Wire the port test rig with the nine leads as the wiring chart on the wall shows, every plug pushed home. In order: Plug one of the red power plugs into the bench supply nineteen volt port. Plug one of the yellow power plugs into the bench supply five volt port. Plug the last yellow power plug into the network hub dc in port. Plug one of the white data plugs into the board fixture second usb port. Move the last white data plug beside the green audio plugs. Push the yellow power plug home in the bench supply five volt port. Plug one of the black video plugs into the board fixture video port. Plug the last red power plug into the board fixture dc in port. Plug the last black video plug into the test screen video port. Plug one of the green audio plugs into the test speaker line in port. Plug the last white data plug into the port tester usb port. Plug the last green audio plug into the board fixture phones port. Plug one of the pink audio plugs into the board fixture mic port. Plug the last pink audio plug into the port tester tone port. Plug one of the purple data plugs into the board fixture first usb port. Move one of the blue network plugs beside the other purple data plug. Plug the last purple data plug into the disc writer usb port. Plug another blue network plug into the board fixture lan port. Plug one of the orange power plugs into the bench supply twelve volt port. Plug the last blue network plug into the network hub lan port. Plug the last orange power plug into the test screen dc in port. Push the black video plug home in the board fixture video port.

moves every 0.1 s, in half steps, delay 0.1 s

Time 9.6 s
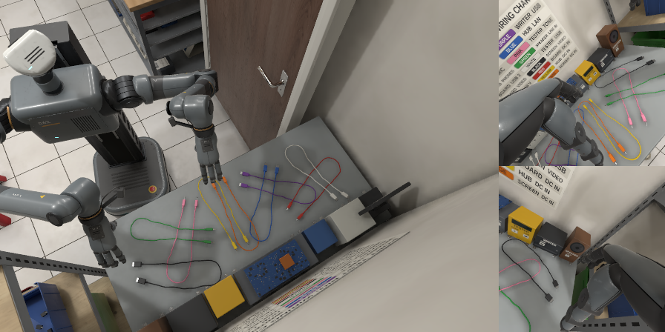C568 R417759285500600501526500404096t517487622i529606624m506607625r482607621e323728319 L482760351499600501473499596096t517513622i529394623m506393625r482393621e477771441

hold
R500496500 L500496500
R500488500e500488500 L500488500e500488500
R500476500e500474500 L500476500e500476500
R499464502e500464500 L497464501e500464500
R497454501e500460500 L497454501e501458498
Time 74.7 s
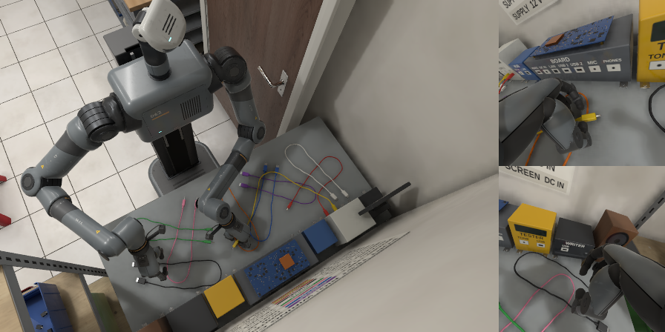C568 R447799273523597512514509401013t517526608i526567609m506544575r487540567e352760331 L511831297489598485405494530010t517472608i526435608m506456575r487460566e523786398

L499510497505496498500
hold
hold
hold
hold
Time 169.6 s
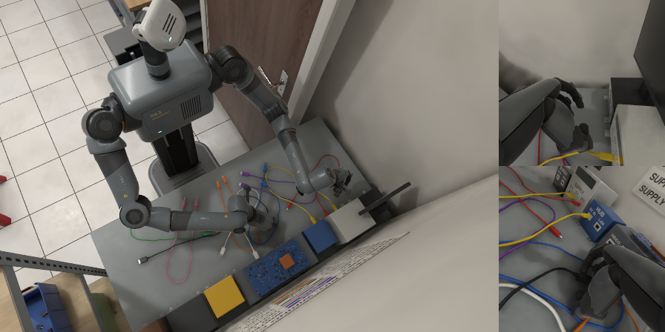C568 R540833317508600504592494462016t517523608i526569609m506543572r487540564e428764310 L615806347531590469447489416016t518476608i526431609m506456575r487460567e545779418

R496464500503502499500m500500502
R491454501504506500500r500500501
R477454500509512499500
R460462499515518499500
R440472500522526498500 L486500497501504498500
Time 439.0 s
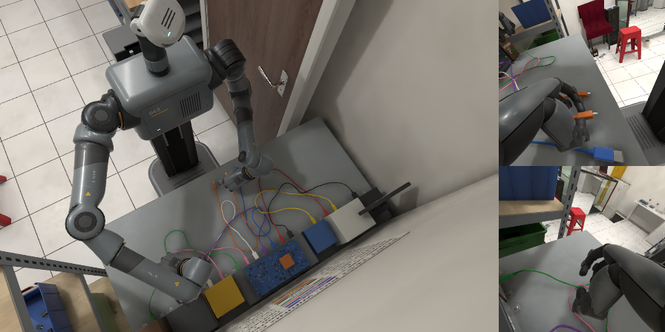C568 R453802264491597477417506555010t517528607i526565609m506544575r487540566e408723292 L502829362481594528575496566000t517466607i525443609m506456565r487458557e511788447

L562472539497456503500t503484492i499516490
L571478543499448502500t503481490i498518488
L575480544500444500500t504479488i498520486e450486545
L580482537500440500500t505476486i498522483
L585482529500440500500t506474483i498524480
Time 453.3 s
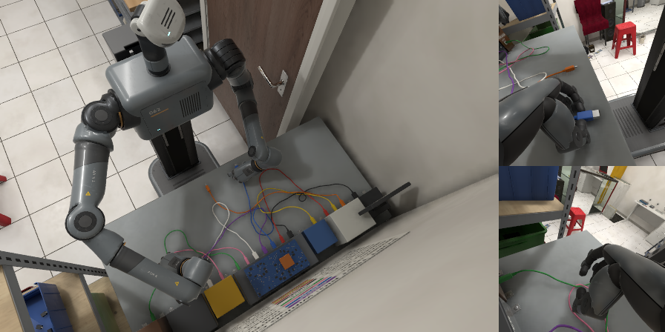C568 R453802264491597476417506555010t517528607i526565609m506544575r487540566e408723292 L511835373484594531576492564002t517468606i525442608m506456573r487460566e512786454

Lt505473485i498524482m500500497r500500497
Lt505473484i498525481m500500497r500500497
Lm500500497
Lm500500497r500500497
hold
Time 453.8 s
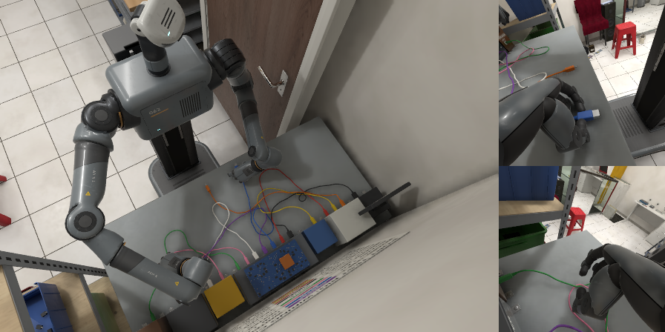C568 R453802264491597476417506555010t517528607i526565609m506544575r487540566e408723292 L511835373484594531576492564002t517467607i525442609m506456569r487460561e512786454

L500498500t505473483i498525479m500500497r500499497
L509484499497496503500
L520468497496490505500m500500497r500499498
L534460496496478505500
L546460496494466504500
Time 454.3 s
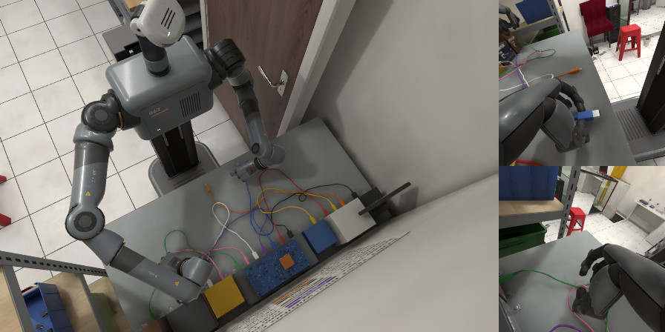C568 R453802264491597476417506555010t517528607i526565609m506544575r487540566e408723292 L514830373480594528572495569001t516467607i525442610m506456565r487459558e512786455

L559468497495454502500m500499499r500499499e473502509
L568476496499444502500
L571480495499438502500
L568482496498438499500
L570482497498440499500
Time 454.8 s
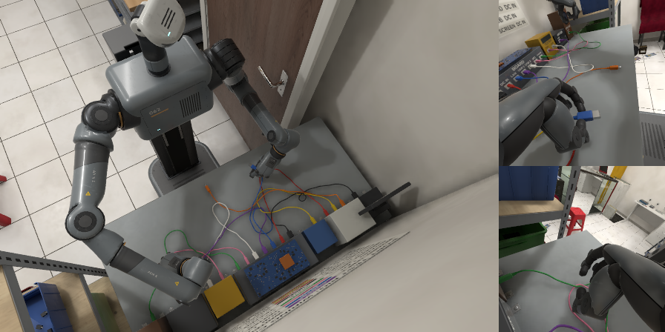C568 R453802264491597476417506555010t517528607i526565609m506544575r487540566e408723292 L531822371468594512531498595002t516467607i525442610m506455563r486458557e506786457

L570480497500440500500
L568482496500438500500
L567482494500438500500e484500502
L561484487501440498500e490498503
L554486476499440497500e496500500
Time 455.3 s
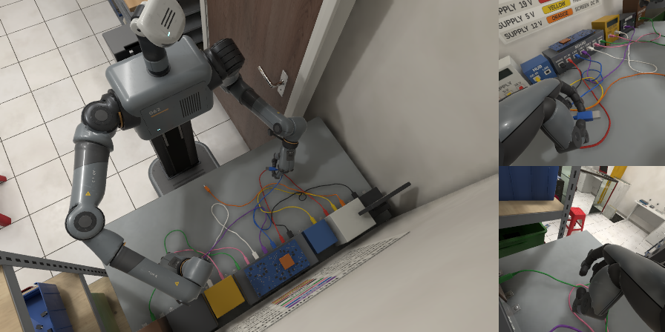C568 R453802264491597476417506555010t517528607i526565609m506544575r487540566e408723292 L550817369466594493473497596002t515467607i525442610m506455563r486458556e500787457

L543490461499438497500e500502496
L535494449499438497500e499508480
L530494439498438499500e503510469
L527496435498438499500e514510465
L525498435501440498500e522510459
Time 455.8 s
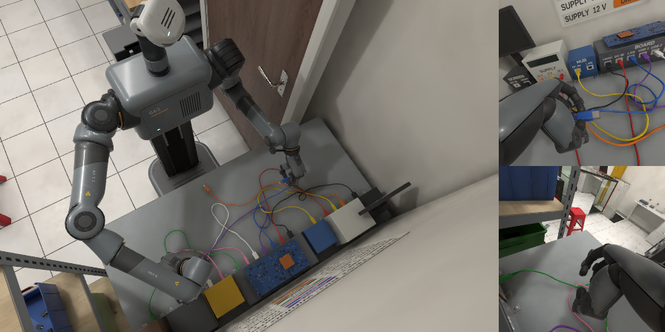C568 R453802264491597476417506555010t517528607i526565609m506544575r487540566e408723292 L562815356475594475424497565002t515467607i525442610m506455563r486458556e500788453

L525498435501438498500e529512451
R500500500 L523500436499438497500e535510447
L519504441499438497500e538506442
L515510446500438500500e532504435
L510516452500438500500e535500432
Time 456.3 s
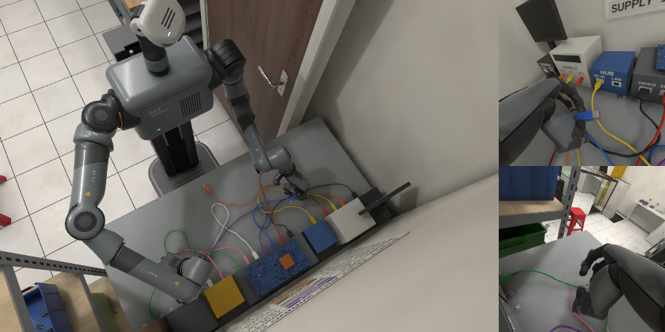C568 R453802264491597476417506555010t517528607i526565609m506544575r487540566e408723292 L569816339494594467401497512002t515467607i525442610m506455563r486458556e508791439

L507520455500438500500e532496429
L508520458500440500500e534492423
L506522457500440500500e541484417
L508522458500438500500e545476412
L509520461500440500500e536470411
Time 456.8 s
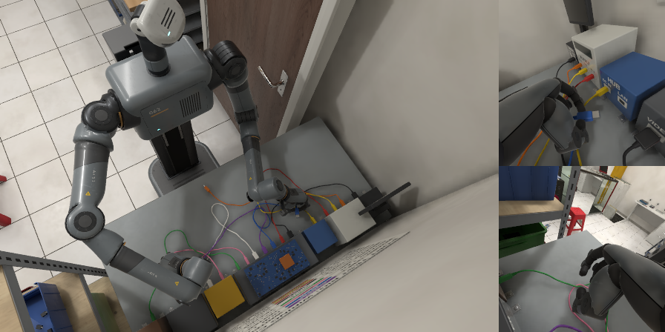C568 R453802264491597476417506555010t517528607i526565609m506544575r487540566e408723292 L571822328511594469408497460002t515467607i525442610m506455563r486458556e518789418

L507518464500448500500e514470413
L504510478499468502500e500482444
hold
L499498502
hold
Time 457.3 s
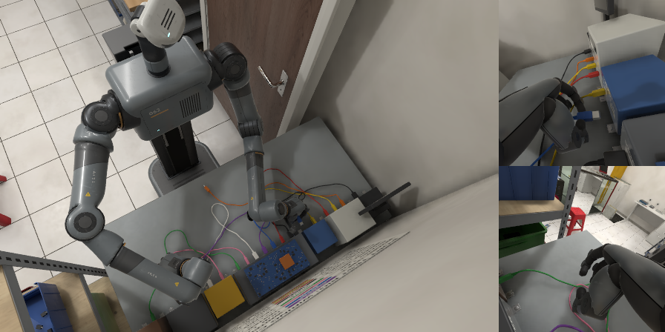C568 R453802264491597477417506555010t517528607i526565609m506544575r487540566e408723292 L573825321521594475429497429002t515467607i525442610m506455563r486458556e522783401

hold
Lt508473483i498526478
L502502494500496500500
L507502488497490503500
L510502485494488504500
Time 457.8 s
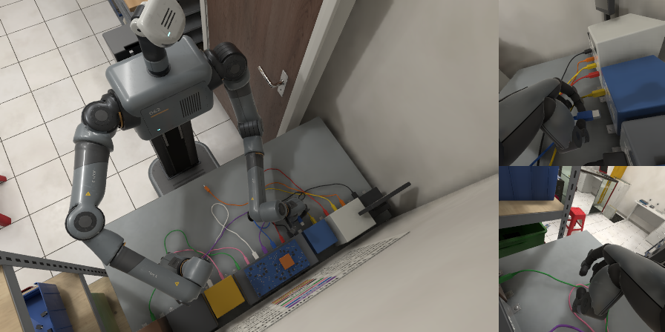C568 R453802264491597476417506555010t517528607i526565609m506544575r487540566e408723292 L573826320522594475431497428002t516467608i525442610m506455563r486458556e522783400

L509504487497492503500
L507502488497494503500
L504500491
L503498493500500500500
L505500493
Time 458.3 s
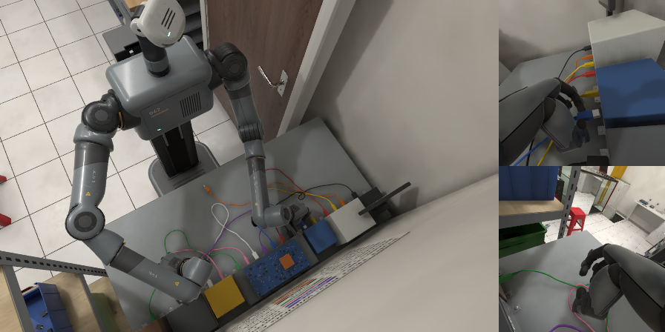C568 R453802264491597476417506555010t517528607i526565609m506544575r487540566e408723292 L575826317521594474436493424002t517467608i525442610m506455563r486458556e522781395

L505500493
L504500495
L505498493
hold
hold
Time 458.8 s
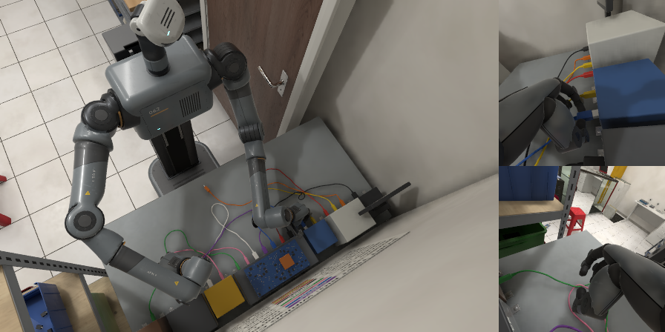C568 R453801264491597476417506555010t517528607i526565609m506544575r487540566e408723292 L576826316521594474436493424002t516467608i525442610m506455563r486458556e523780394

L496500500
L492500505
L491500507
hold
hold
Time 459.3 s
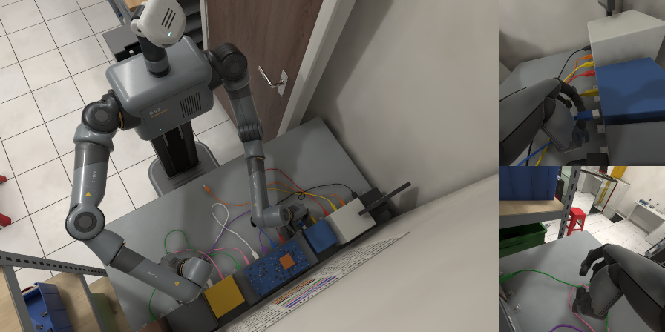C568 R453802264491597477417506555010t517528607i526565609m506544575r487540566e408723292 L574826317521594474435493424002t516467608i525442610m506455563r486458556e522781395

hold
L504500500504512501500
L509500499508520501500
L506498502506514500500
hold
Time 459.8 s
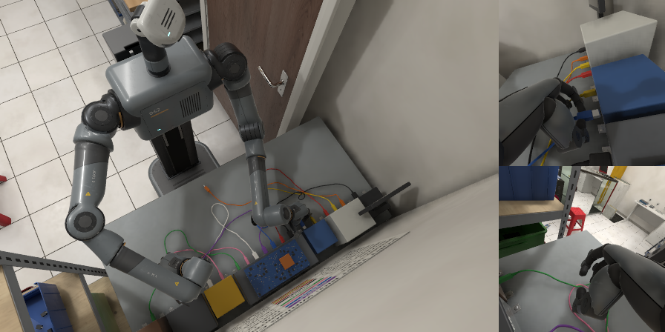C568 R453802264491597476417506555010t517528607i526565609m506544575r487540566e408723292 L575826317518595476429495430002t516467608i525442610m506455563r486458556e523781396

hold
hold
L503500497
L504500495
L504500495
L501500496
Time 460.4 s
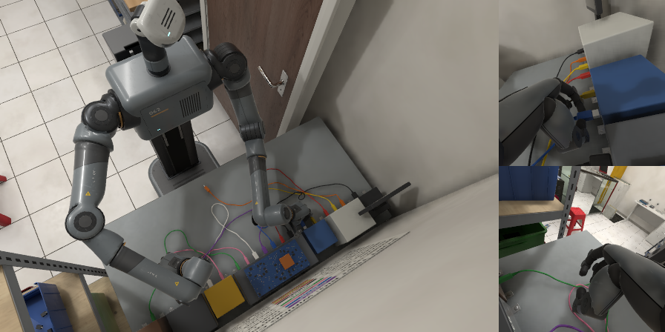C568 R453802264491597476417506555010t517528607i526565609m506544575r487540566e408723292 L576826317518595476428496431002t516467608i525442610m506455563r486458556e524781396

L501500496
hold
L503500499
hold
hold
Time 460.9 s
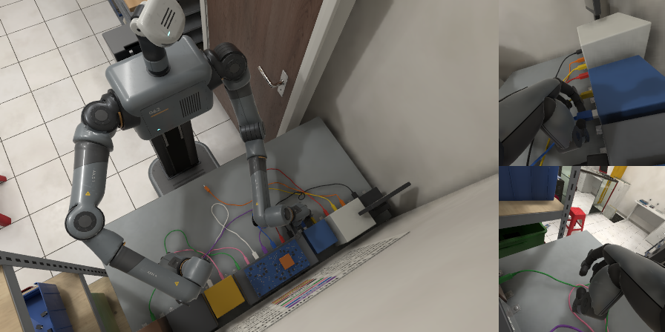C568 R453802264491597476417506555010t517528607i526565609m506544575r487540566e408723292 L576826316518595476428495431002t516467608i525442610m506455563r486458556e524780395

L503500493499492502500
L504500489499486502500
L506500485500486500500
L508500484500490500500
L510498485500494500500
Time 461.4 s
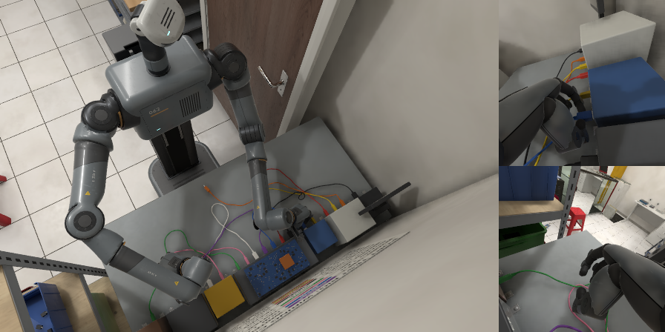C568 R453802264491597476417506555010t517528607i526565609m506544575r487540566e408723292 L577826314519595477434495425002t515467607i525442610m506455563r486458556e523778391

L511498483
L512498479
R501502496 L511498476
L507500481
Lt510475484i498526479
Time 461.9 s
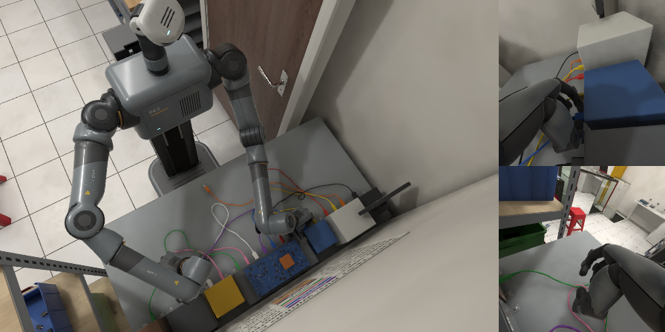C568 R453801264491597476417506555010t517528607i526565609m506544575r487540566e408723292 L578826312519596478436495423000t511466607i525442609m506455563r486458556e524775387

hold
R501504496
Lt509481489i499521485
L502500490t504493497i500508496
L500500494t501501500i500499500
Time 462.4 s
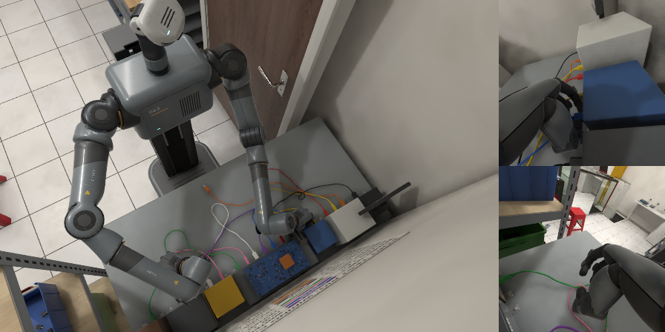C568 R453801264491597476417506555010t517528607i526565609m506544575r487540566e407723292 L578826312520596478436495423000t510465606i525442610m506455563r486458556e524775387

L499500497t501502500
L497500503t500503500i500498500
R503500499 L492498516498500499500t500503500i500498499
L486494525495500496500t501506500i501495499m500500502r500501502
L484494530495500496500t504505501i501494499m500501506r500501505
